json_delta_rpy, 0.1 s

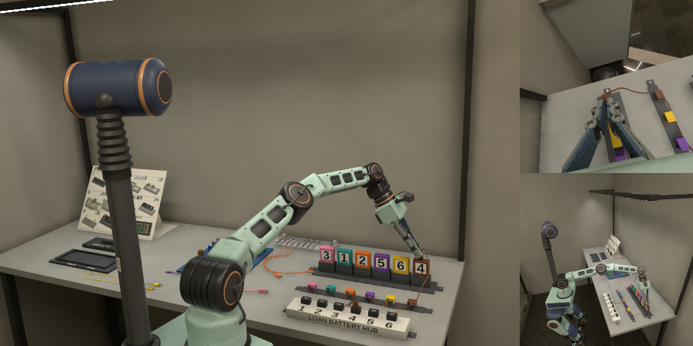R 766 -151 969, 13 -52 -84, -98 -22 -1, 5. Base. Camera -668 -750 1644, 74 63 -26, 64 -77 -6

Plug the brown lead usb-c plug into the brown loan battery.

{"arm": {"grip": 0.00}}
